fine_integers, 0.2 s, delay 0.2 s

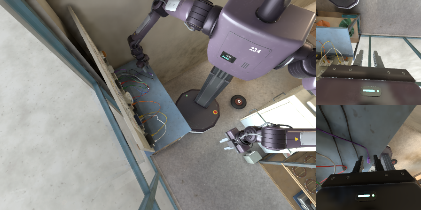R 149 -535 46, 0 25 -97, -100 -3 -1, 31. L 406 197 284, 26 -14 -96, 48 88 0, 30. Base. Camera 632 -44 1125, -24 -21 -95, -56 83 -4
14886,-53548,4648,-21212,20508,2644,3052,40632,19668,28407,7053,27634,-1059,2983,0,0,0

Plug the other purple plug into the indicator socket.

14859,-50429,2751,-19672,19465,4757,3052,40689,19626,28390,7052,27636,-1060,2983,-10,6,-1
